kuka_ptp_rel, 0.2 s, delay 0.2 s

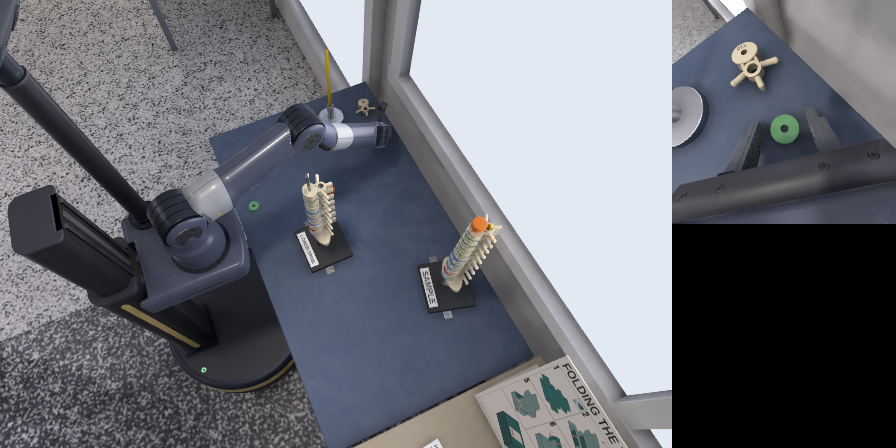R joints -12 85 42 57 41 -95, 716 268 16, 26 62 -74, 92 -40 0, 53. Torso joints 535. Base. Camera 253 -581 1287, 14 40 -91, 92 -39 -3

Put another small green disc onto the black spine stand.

GRIP(13.4)
